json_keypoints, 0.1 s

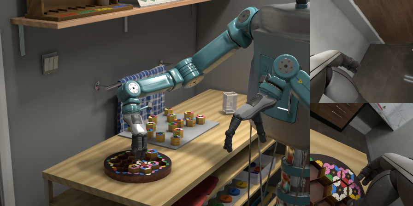R 524 -233 78, 11 1 -99, 13 99 3, 44, tips 15 17 124, 22 76 125, 4 77 126. L 413 216 258, 0 0 -100, -100 0 0, 96, tips 15 12 123, 21 -106 124, 4 -106 125. Base. Camera 1230 1255 767, -44 -85 -29, -89 46 0
{"right": {"points": [510.5, -234.4, 196.9, 520.0, -264.4, 76.8, 528.3, -200.9, 78.7], "thumb": [15.0, 17.5, 124.4], "index": [21.6, 76.5, 125.2], "middle": [3.8, 76.6, 125.6]}, "left": {"points": [412.9, 216.1, 378.0, 354.9, 215.9, 258.1, 470.9, 215.9, 258.0], "thumb": [15.2, 12.0, 123.1], "index": [21.2, -105.7, 124.2], "middle": [4.1, -106.2, 125.3]}, "base": [0.0, 0.0, 0.000]}

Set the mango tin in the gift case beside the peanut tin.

{"right": {"points": [474.9, -270.7, 210.4, 478.5, -300.8, 89.9, 494.2, -238.2, 92.0], "thumb": [15.2, 17.0, 124.4], "index": [21.5, 76.8, 125.2], "middle": [3.8, 77.2, 125.6]}, "left": {"points": [412.6, 215.8, 378.2, 354.6, 215.8, 258.2, 470.6, 215.8, 258.2]}, "base": [0.1, -0.1, 0.000]}
